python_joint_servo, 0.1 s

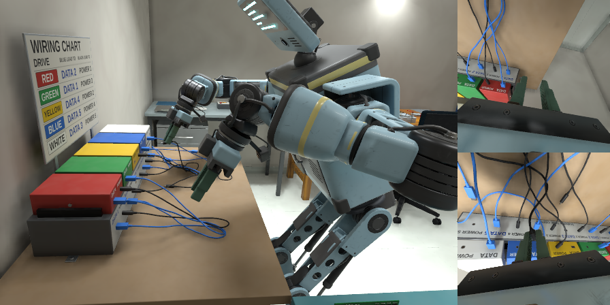R joints 109 43 -82 112 65 -73 45, 559 -139 944, 45 21 -87, -43 90 0, 10. L joints 103 87 -65 131 75 -78 45, 451 391 1003, 49 1 -87, 0 100 1, 28. Torso joints 402. Base. Camera 458 948 1288, -11 -93 -34, -99 10 5
right.servo_j([1.901, 0.750, -1.423, 1.956, 1.132, -1.281, 0.785])
right.gripper.move(0.010)
left.servo_j([1.799, 1.512, -1.141, 2.291, 1.316, -1.359, 0.793])
left.gripper.move(0.028)
torso.move(0.402)
base.move(0.000, 0.000, 0.000)

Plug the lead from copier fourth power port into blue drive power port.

right.servo_j([1.902, 0.694, -1.433, 1.888, 1.031, -1.391, 1.064])
right.gripper.move(0.000)
left.servo_j([1.801, 1.512, -1.139, 2.291, 1.318, -1.360, 0.793])
